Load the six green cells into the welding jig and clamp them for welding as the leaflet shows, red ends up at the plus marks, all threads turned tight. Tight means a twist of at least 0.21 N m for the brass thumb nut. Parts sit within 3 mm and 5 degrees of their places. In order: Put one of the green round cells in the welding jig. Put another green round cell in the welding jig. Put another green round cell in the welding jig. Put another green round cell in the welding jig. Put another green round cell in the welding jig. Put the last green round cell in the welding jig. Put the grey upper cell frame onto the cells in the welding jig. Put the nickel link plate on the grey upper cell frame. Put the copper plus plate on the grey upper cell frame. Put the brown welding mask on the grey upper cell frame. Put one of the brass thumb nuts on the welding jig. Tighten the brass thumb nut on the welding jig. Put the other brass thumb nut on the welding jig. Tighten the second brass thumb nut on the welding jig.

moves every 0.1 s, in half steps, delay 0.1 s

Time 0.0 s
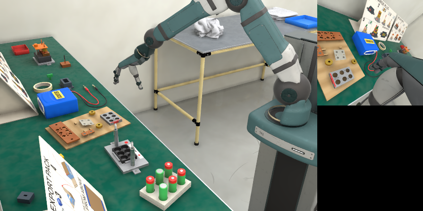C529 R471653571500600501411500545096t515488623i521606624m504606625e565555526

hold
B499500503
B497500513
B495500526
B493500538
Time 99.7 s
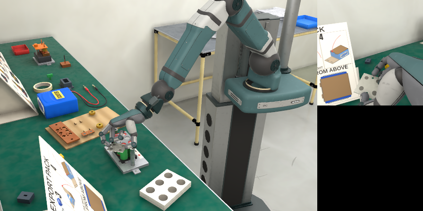C529 R473659464489569428401501516029t517517607i516577608m506545563e556561533

B470498559
B475499550
R500500500 B480499538
B486499528
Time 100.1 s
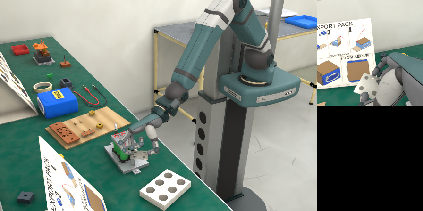C529 R489659456501569427400501500029t517517607i516577608m506545563e561561538

R499500498 B492499516
R498500501 B497499505
B494499501
B486499502
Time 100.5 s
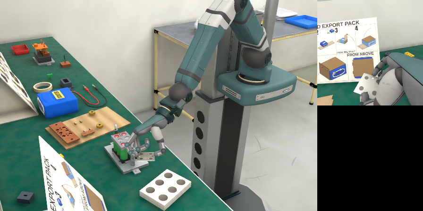C529 R493659454504569428400501496029t517517607i516577608m506545563e561561540

B477499502
B470500501
B462500500
B456500502
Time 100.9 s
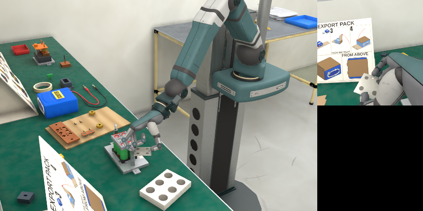C529 R489659463505569428400501494029t517517607i516577608m506545563e557561548

B450500503
B444500504
B439500506
B436499506
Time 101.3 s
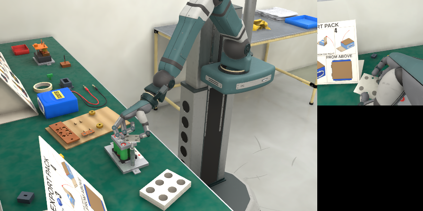C529 R479659481506569428400501493029t517517607i516577608m506545563e547561566

B433499507
B430500506
B429500505
B429500507
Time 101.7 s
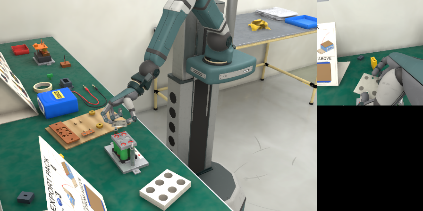C529 R467659504507569428400501491029t517517607i516577608m506545563e533561590

B430499508
B432499507
B434500505
B438500504
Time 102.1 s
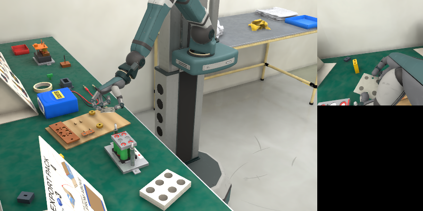C529 R454659528509569428401501489029t517517607i516577608m506545563e518561615

B443500506
B448500506
B454500505
B460500505
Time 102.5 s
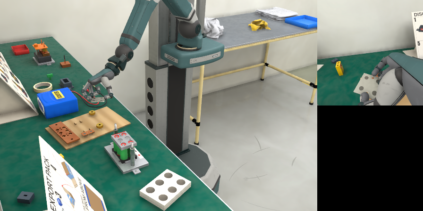C529 R442659547510569428401501487029t517517607i516577608m506545563e504561636

B467500504
B475500503
B483500502
B491500501
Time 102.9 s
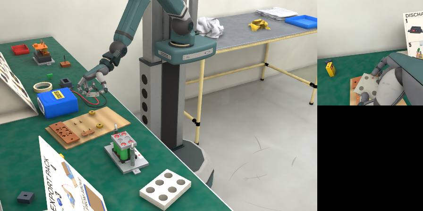C529 R436659557511569428401501486029t517517607i516577608m506545563e497561648

hold
hold
hold
hold
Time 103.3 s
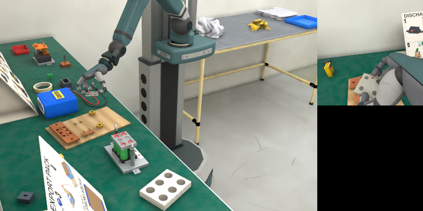C529 R435659558511569428401501486029t517517607i516577608m506545563e495561649

hold
R513502482502496499500 B500500500
R527504461503492501500
R540508438504486503500
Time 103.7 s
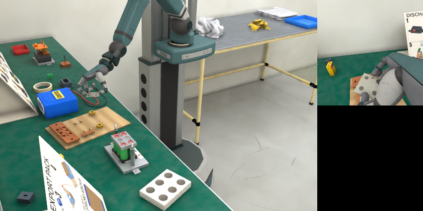C529 R437659555512569429401501484029t517517607i516577608m506545563e496561649

R550510422505482502500
R555510415505482502500
R557510414505482502500
R557510414505482502500
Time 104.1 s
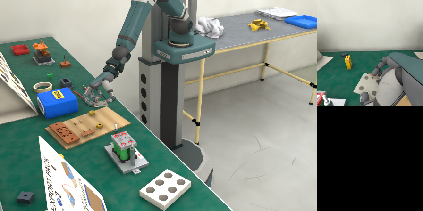C529 R448662539520572434404501472029t517517607i516577608m506545563e498566641

R558512413505482502500
R557512414505484502500
R557510414504484503500
R558510416504484503500
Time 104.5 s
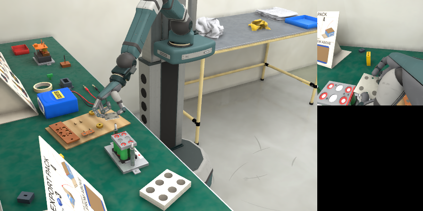C529 R460664520528575440409501459029t517517607i516577608m506545563e501574632

R558512416504484503500
R551520424504486503500
R540530438503490501500
R523532466500494500500
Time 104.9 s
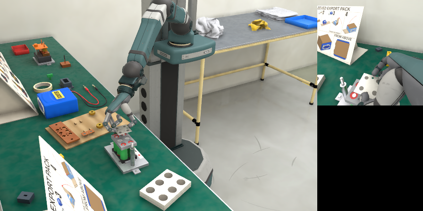C529 R472668503532578447414501449029t517517607i516577608m506545563e504587623

R508530489
R502516499
hold
R500500500500500500500
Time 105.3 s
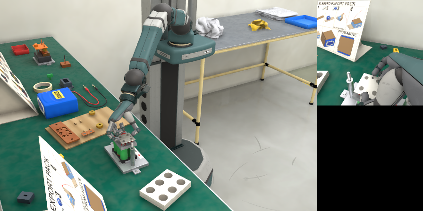C529 R474673500533578447415501448029t517517607i516577608m506545563e505594619

hold
R498500501
R498504501
R496510502499502498500
R496514502
